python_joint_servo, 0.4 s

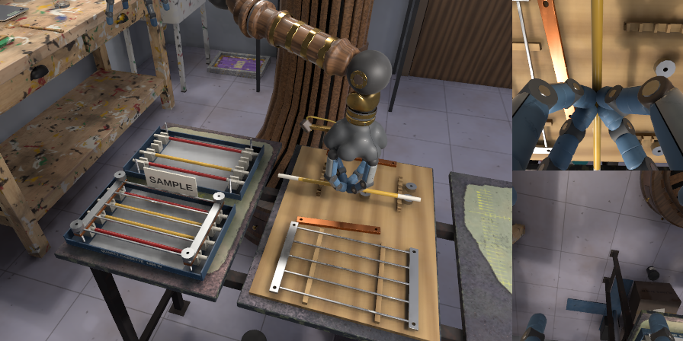R joints 84 65 -101 133 64 -100 -41, 462 -352 237, 0 0 -100, 0 100 0, 195, tips 0 -110 179, 109 0 179, 0 109 179, -109 0 179. L joints -9 63 105 102 -60 -82 -19, 453 629 99, 1 0 -100, -17 -99 0, 4, tips 0 11 174, 12 -2 175, 2 -13 175, -11 2 174. Torso joints 491. Camera 1049 1027 730, -48 -59 -65, -77 63 -1
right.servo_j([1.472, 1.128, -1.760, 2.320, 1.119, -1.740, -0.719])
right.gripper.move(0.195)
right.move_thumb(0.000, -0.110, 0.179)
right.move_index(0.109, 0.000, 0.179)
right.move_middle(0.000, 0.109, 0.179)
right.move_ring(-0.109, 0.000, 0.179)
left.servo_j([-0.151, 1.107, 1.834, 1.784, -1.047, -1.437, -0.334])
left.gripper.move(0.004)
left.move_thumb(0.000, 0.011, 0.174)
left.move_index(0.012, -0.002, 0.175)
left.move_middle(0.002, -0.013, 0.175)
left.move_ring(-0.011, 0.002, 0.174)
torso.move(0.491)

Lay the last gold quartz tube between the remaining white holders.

right.servo_j([1.473, 1.129, -1.758, 2.321, 1.120, -1.740, -0.719])
left.servo_j([-0.360, 1.150, 1.901, 1.880, -1.058, -1.413, -0.235])
left.gripper.move(0.000)
left.move_thumb(0.000, -0.007, 0.162)
left.move_index(-0.020, 0.006, 0.149)
left.move_middle(-0.003, 0.020, 0.149)
left.move_ring(0.018, -0.007, 0.150)
